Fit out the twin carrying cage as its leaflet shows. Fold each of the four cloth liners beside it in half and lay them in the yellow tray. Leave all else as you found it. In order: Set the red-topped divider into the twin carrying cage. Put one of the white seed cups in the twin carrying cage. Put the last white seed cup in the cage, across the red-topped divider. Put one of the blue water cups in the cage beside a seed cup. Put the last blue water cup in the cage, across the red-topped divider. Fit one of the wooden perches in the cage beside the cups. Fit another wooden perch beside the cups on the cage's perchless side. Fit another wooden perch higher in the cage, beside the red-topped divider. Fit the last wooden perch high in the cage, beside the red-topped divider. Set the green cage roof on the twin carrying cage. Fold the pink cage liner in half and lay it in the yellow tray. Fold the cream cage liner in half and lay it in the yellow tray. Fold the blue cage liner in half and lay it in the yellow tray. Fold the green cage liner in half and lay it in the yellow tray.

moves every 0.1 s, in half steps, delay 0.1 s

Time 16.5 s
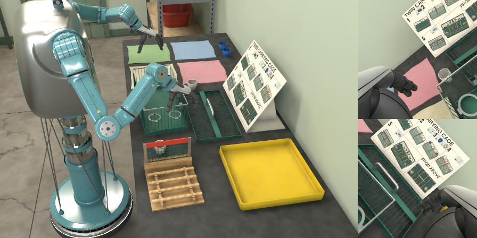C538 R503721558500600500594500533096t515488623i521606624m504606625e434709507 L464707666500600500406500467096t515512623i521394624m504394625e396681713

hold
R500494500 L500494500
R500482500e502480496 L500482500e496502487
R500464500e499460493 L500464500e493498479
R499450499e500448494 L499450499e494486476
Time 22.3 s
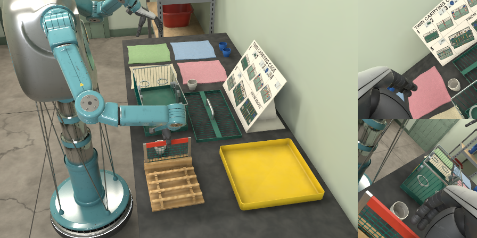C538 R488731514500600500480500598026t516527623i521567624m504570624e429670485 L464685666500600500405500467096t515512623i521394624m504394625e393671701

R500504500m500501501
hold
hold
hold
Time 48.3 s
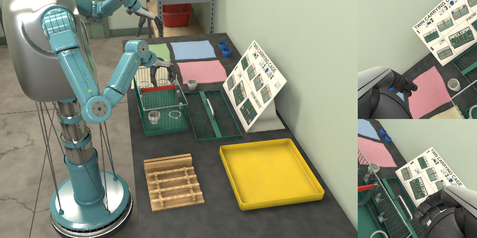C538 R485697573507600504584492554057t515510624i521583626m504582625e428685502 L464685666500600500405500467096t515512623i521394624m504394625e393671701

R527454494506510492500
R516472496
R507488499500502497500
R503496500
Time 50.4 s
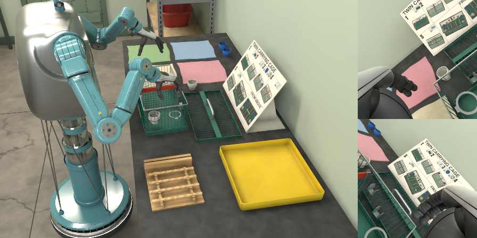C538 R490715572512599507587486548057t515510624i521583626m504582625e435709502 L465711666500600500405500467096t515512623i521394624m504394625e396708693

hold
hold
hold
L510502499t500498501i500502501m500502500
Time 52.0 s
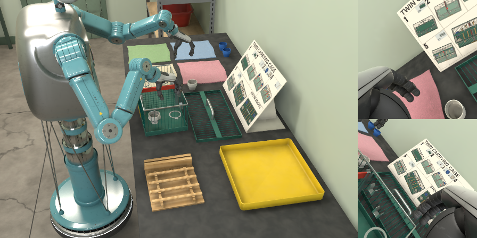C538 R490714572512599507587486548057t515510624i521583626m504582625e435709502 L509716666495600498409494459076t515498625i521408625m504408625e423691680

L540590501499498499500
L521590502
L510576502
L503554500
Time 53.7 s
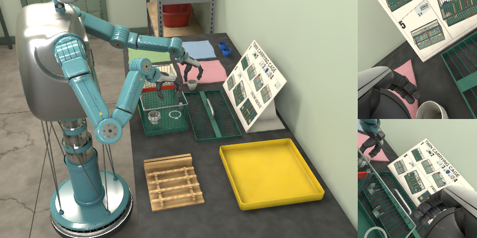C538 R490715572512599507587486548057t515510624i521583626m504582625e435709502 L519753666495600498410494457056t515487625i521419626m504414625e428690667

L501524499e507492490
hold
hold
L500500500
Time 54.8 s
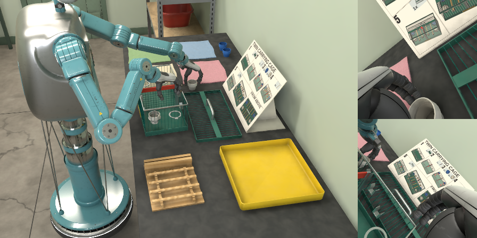C538 R490715572512599507587486548057t515510624i521583626m504582625e435709502 L519756666495600498410495457060t515491625i521417625m504417625e429689665

Lt500497500i500505500m500505500
Lt500497500i500505500m500505500
Lt500497500i500505500m500505500
Lt500496500i500505500m500505500
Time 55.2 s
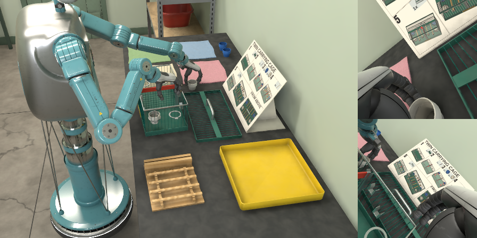C538 R490715572512599507587486548057t515510624i521583626m504582625e435709502 L519756666495600498410495457051t515489625i521422625m504423625e429689665

Lt500496500i500505500m500505500
Lt500500499i500501500m500501500
Lt500495499i500503499
Lt500490499i500505499m500502499
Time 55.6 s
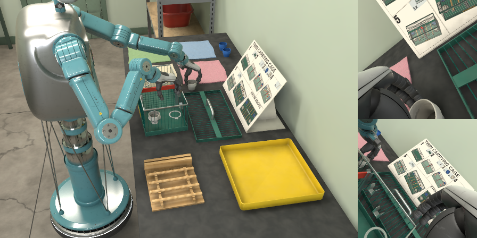C538 R490715572512599507587486548057t515510624i521583626m504582625e435709502 L519756666495600498410495457047t515488625i521426626m504426626e429689665

Lt500486499i500507499m500504499
Lt501488499
Lt501487499i500509499m500506499
hold
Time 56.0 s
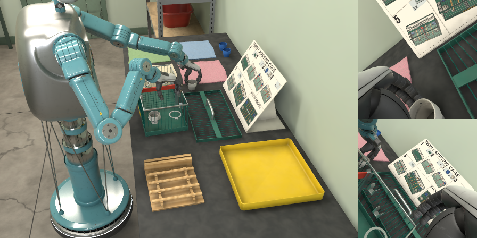C538 R490715572512599507587486548057t515510624i521583626m504582625e435709502 L519756666495600498410495457045t515486624i521426626m504427626e429689665

hold
hold
L500490500
L501478501
L501458501e498494530
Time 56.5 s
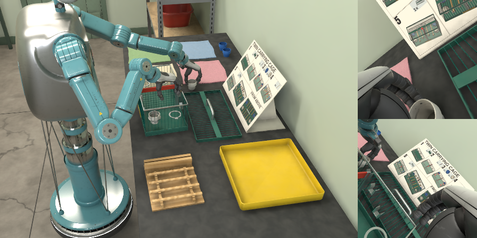C538 R490715572512599507587486548057t515510624i521583626m504582625e435709502 L519754666495600498410495457045t515487625i522427626m504427626e428689667

L500438500e498490538
L500418500
L500406500
L500400500
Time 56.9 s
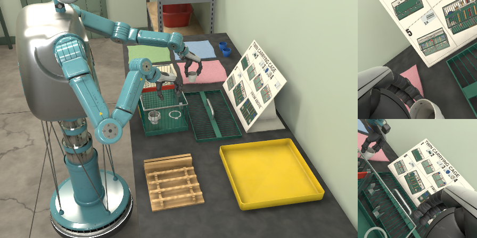C538 R490714572512599507587486548057t515510624i521583626m504582625e435709502 L520738666496600498410495457045t515487625i522427626m504427626e428687674

L497400500
L490400496500504500500
L478408494500508500500
L449430487500516500500
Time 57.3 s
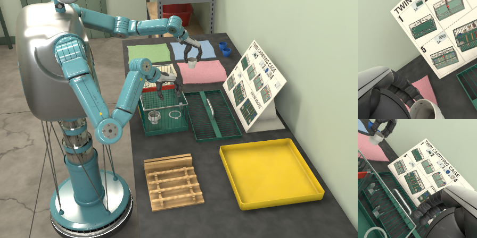C538 R490715572512599507587486548057t515510624i521583626m504582625e435709502 L517717665496600498408496460045t515487625i522427626m504427626e428682679

L424456481500524503500e463516557
L407482478500528503500
L404494475499530501500
L402502475499532501500
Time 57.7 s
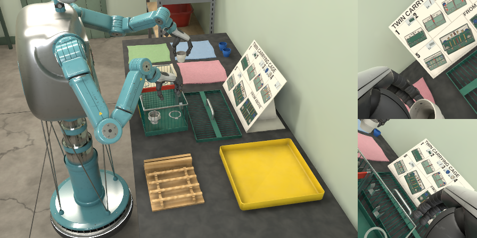C538 R490715572512599507587486548057t515510624i521583626m504582625e435709502 L500711661496600499403496478045t515487625i522427626m504427626e419687691

L402502475500532503500
L402504475500532503500
L402504472500532503500
L402504472499532501500t502486498i499508498
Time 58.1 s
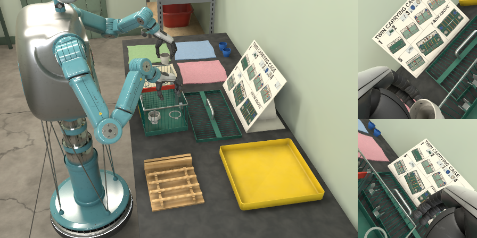C538 R490715572512599507587486548057t515510624i521583626m504582625e435709502 L479711655495600501400495501045t515487625i522427626m504427626e408693699

L403504473499530501500e448508535
L406510476499530501500
L416518478500528503500
L444536484500518503500
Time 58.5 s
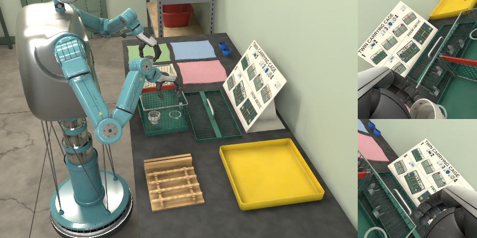C538 R490715572512599507587486548057t515510624i521583626m504582625e435709502 L460713650496600502403495522045t516486624i521426625m504427626e396695706

L473550492499508501500
L490558496e466530493
L497558500e469530491
L500556500
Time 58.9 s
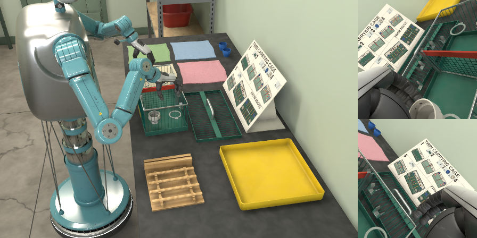C538 R490715572512599507587486548057t515510624i521583626m504582625e435709502 L456724649495600502403495525045t516486624i521426625m504427626e389700705

L501554501
L500542500
L500530500
L500514500
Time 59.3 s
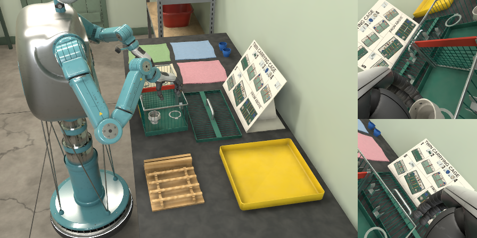C538 R490714572512599507587486548057t515510624i521583626m504582625e435709502 L456733649495600502403495525045t516486624i521426625m504427626e385703704

Lt500487498m500505498
L500500500
hold
hold
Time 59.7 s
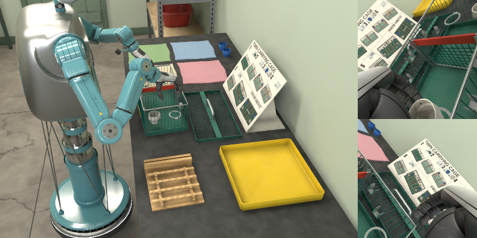C538 R490715572512599507587486548057t515510624i521583626m504582625e435709502 L456734649495600502403495525045t516487624i521427625m504427625e385703704

L500506500
L500514500
L500522500
L500526500
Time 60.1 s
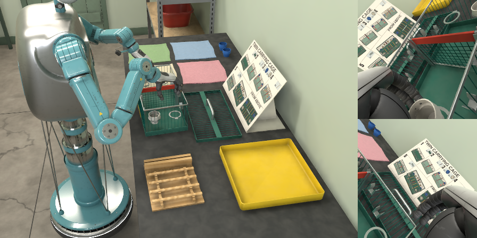C538 R490715572512599507587486548057t515510624i521583626m504582625e435709502 L456736649495600502403495525045t516487624i521427625m504427625e384704704

L500528500
L500526500
L500522500
L500518500
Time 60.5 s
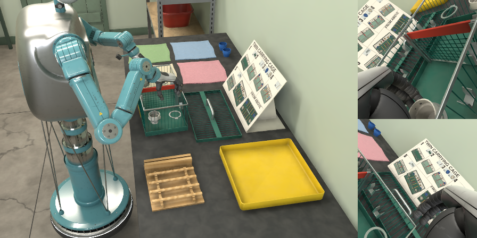C538 R490715572512599507587486548057t515510624i521583626m504582625e435709502 L456742649495600502403495525045t516487624i521427625m504427625e382705703

L500510500
L500504500t499487499
hold
hold
